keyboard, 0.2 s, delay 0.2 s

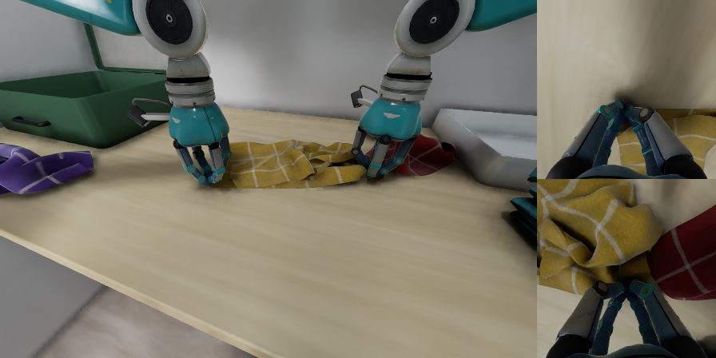R 192 197 299, 0 100 0, 88 0 -48, 0, tips 0 -6 122, 4 0 123, 0 5 122, -6 0 122. L -103 197 278, 0 100 0, -68 0 73, 0, tips 0 0 122, 6 0 125, 0 -7 118, -7 0 119. Base. Head 2 36. Camera 1011, 0 59 81, 100 0 0

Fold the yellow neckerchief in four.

R> r6 s1 e1 L> d1 r6 w1 thumb 0 14 11 index 19 0 18 middle 0 -18 13 ring -18 0 13
